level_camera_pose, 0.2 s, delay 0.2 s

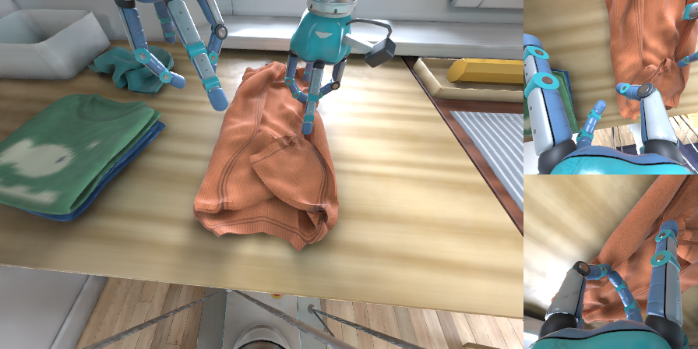R 82 206 304, -2 100 0, -99 -2 14, 0, tips 0 -8 120, 83 0 119, 0 5 118, -76 0 122. L -87 125 239, 7 100 -1, 87 -5 50, 25, tips 0 19 123, 96 0 108, 0 -19 123, -96 0 109. Base. Head 0 56. Camera 239, 0 83 56, 100 0 0
R520552326498600500401498514000t500500500i500500500m500500500r500500500 L478531310507600499587495550025t500500500i500500500m500500500r500500500 B500500500 E500500

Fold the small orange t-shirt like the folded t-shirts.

R519554326498600500401498514000t500523482i502500498m500471472 Li499500500
